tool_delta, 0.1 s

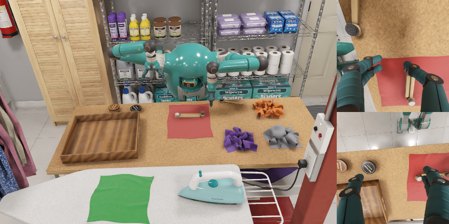R -141 909 1604, 0 100 0, 100 0 -4, 126, tips 0 -75 146, 12 74 147, -12 74 147. L 212 1033 1538, 0 100 0, -15 0 -99, 46, tips 0 32 145, 12 -31 146, -12 -31 146. Base. Camera 1102, -3 58 81, 100 5 0

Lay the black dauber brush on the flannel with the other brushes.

R500500500500500500500 L518476498501500504499t500501500i500500500m500500500 B500500500
